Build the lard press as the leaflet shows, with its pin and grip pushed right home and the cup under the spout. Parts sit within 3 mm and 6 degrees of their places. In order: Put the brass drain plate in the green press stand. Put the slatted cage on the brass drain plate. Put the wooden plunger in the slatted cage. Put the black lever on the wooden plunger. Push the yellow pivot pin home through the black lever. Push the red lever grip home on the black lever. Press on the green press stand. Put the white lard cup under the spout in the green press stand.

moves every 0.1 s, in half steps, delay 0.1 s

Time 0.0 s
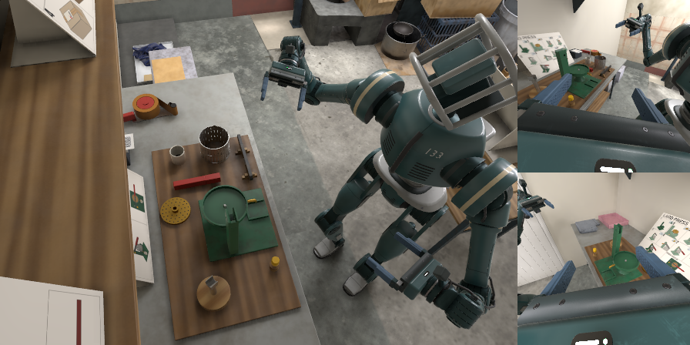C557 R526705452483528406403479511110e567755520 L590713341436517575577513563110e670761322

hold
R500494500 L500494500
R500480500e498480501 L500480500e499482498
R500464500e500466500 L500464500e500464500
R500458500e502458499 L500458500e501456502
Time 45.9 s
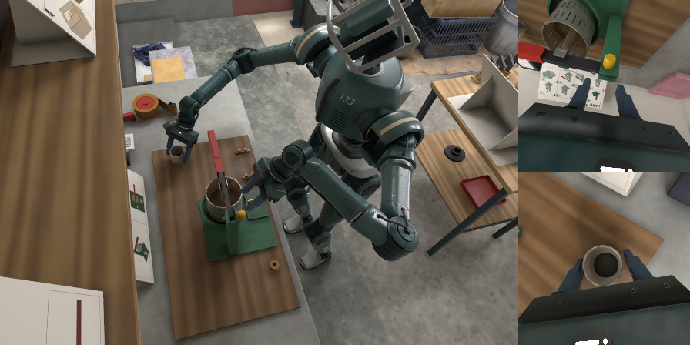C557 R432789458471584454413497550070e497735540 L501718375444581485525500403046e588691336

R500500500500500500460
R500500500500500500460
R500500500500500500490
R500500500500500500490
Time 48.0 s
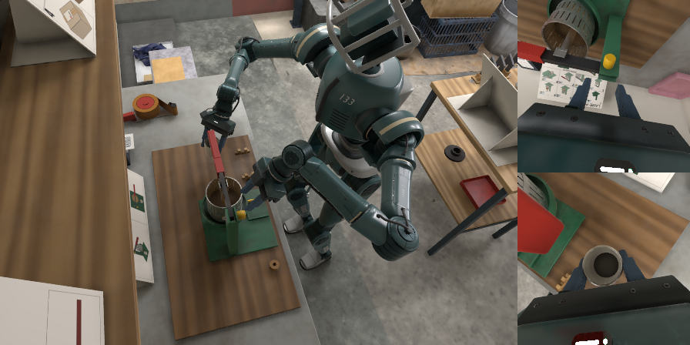C557 R470766451471584454414497550055e499731551 L501718375444581485525500403046e588691336

R592484443500498500500
R590490440
R587496440
R585504436
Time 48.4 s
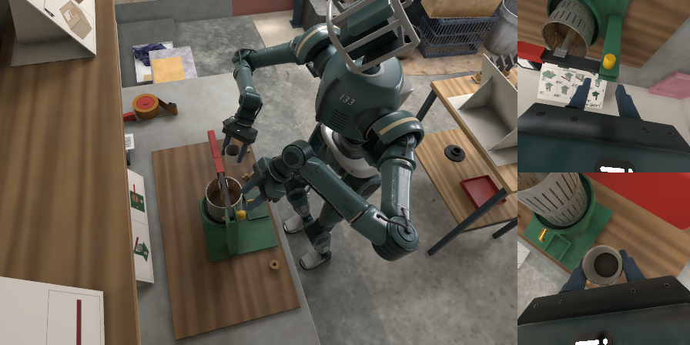C557 R492763437471583453413497550055e496737535 L501718375444581485525500403046e588691336

R583514433
R580522430
R576530430
R573538432
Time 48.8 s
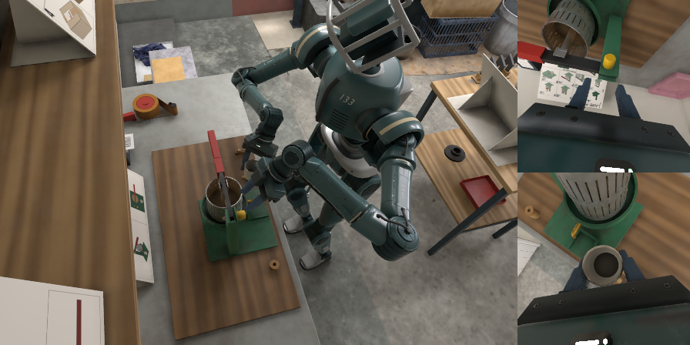C557 R509767423470583453413497550055e499745515 L501718375444581485525500403046e588691336

R567548434499500498500
R562556437
R550558450e525516452
R541552461e509498460
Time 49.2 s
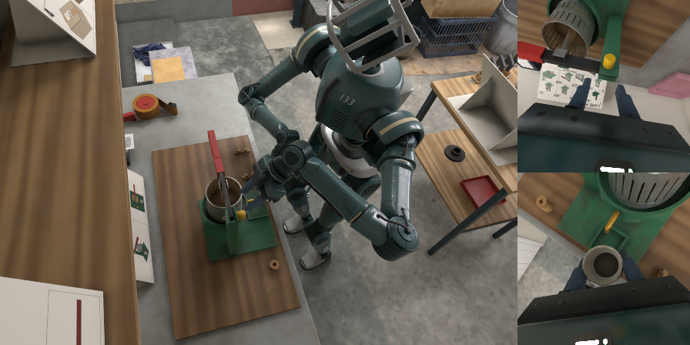C557 R521777411471583453413498550055e504750504 L501718375444581485525500403046e588691336

R525538476e502494474
R513524487
hold
R502502499
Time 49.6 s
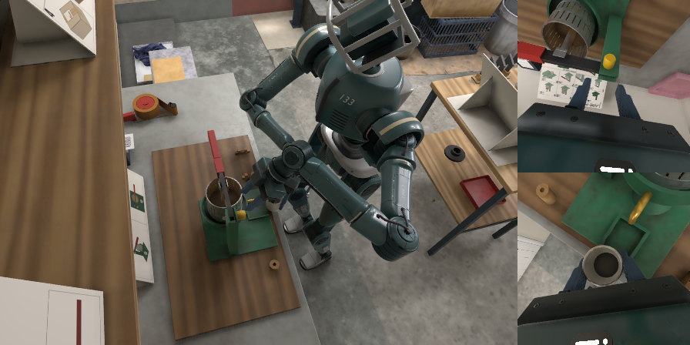C557 R525784406471583452413498549055e506750498 L501718375444581485525500403046e588691336

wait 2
R491504497
R479508494500502500500
R472506494
R471502493
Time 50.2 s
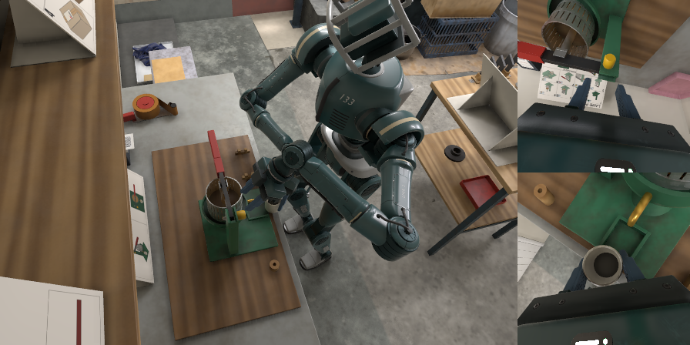C557 R523785405471583453413498550055e506750498 L501718375444581485525500403046e588691336

R467500491
R463500491
R463500491
R466500492
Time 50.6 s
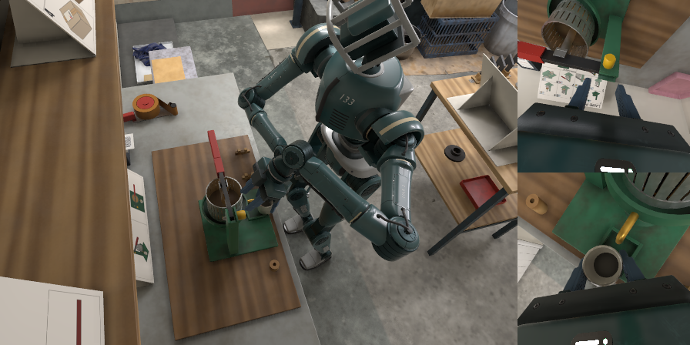C557 R516785404471583453413498550055e504748499 L501718375444581485525500403046e588691336

R470500491
R477500494
R486502497
R493506500
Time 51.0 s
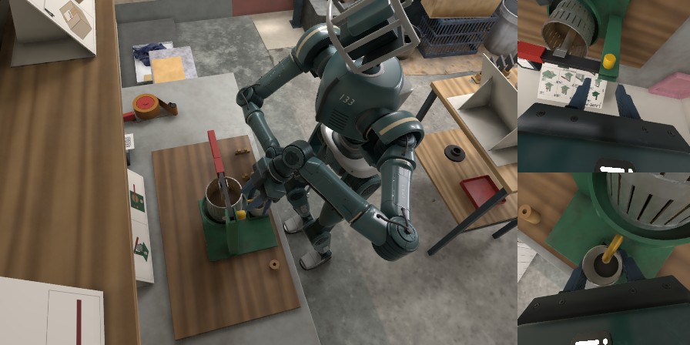C557 R510786402471583453413498550055e503747499 L501718375444581485525500403046e588691336

hold
R500502500
hold
hold
R500500500500500500523
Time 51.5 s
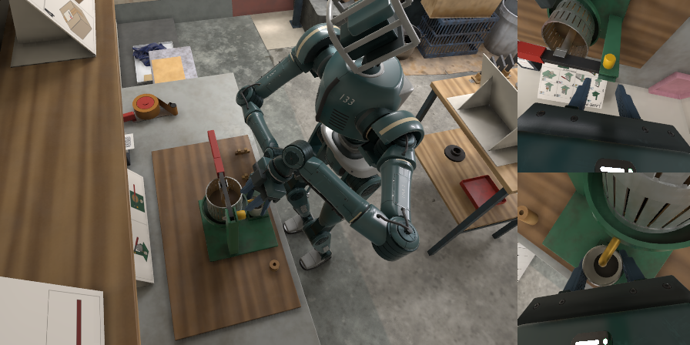C557 R509786402470583453413498550055e503747499 L501718375444581485525500403046e588691336

hold
hold
hold
hold
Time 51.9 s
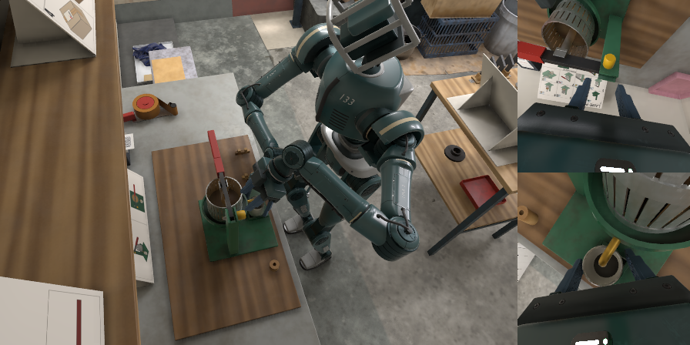C557 R509786402470583453413497550078e503747499 L501718375444581485525500403046e588691336

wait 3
R502492503
R507480510
R509468518
R513462523
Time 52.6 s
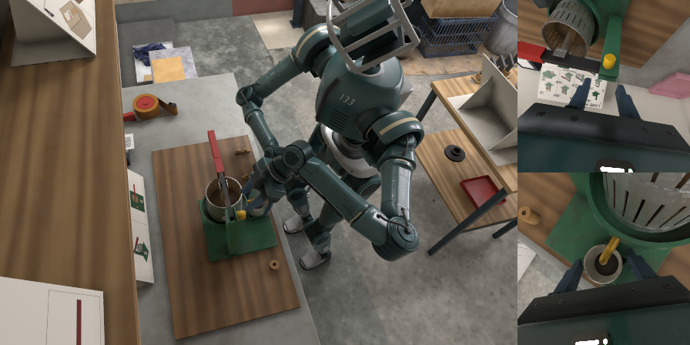C557 R510785403470583453413498550078e502746500 L501718375444581485525500403046e588691336

R514454524
R512448526
R506434527
R501420531
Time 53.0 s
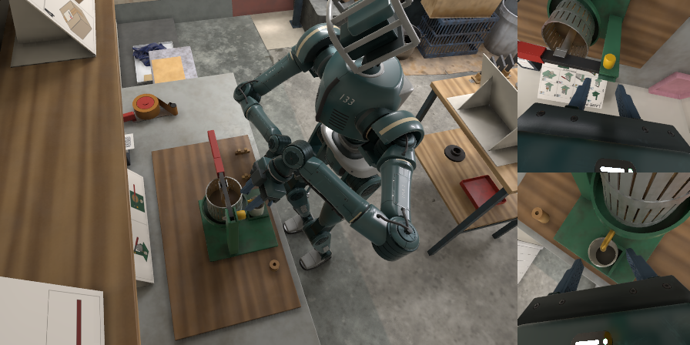C557 R512775408470583453414498550078e500744502 L501718375444581485525500403046e588691336

R501404531
R507398529e473452489
R517400525e466430482
R526404521e464414476
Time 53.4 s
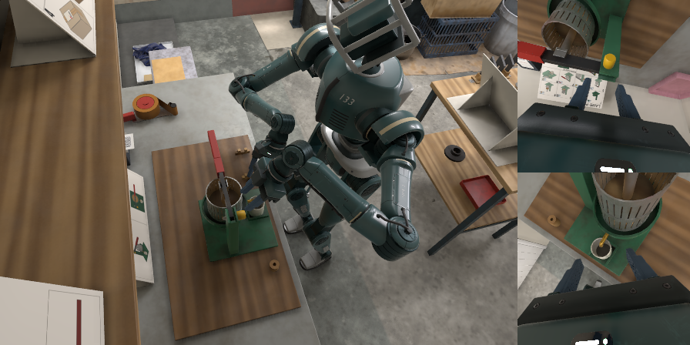C557 R514753415470583453414498551078e493733501 L501718375444581485525500403046e588691336

R527420516e470412477
R521444510e479426483
R512468504e486450493
R506486501
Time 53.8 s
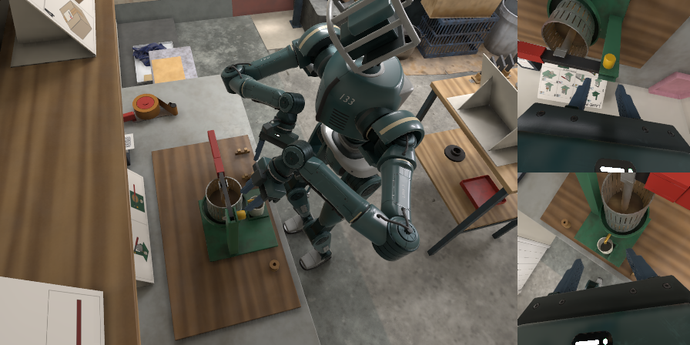C557 R518739418470583453414498551078e489720498 L501718375444581485525500403046e588691336

hold
hold
hold
hold
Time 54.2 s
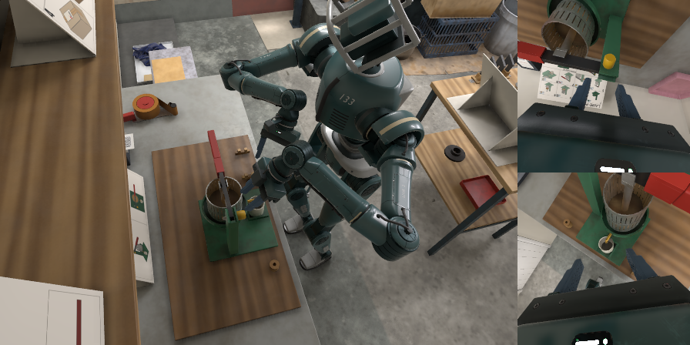C557 R519737418470583453414498551078e488717497 L501718375444581485525500403046e588691336

hold
hold
hold
hold
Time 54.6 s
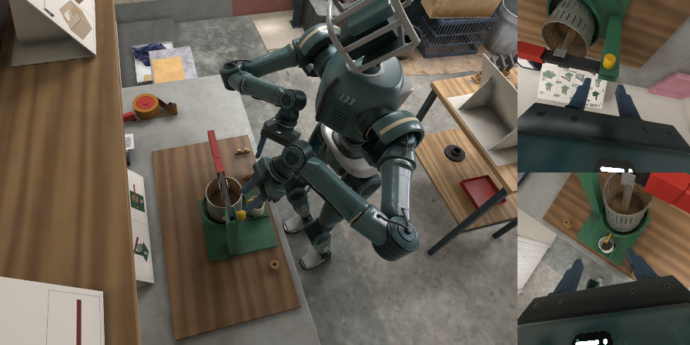C557 R519737418470583453414498551078e488717497 L501718375444581485525500403046e588691336

hold
hold
hold
hold
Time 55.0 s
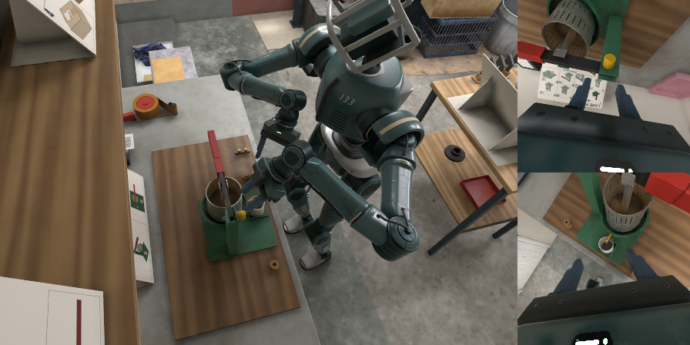C557 R519737418470583453414498551078e488717497 L501718375444581485525500403046e588691336

done
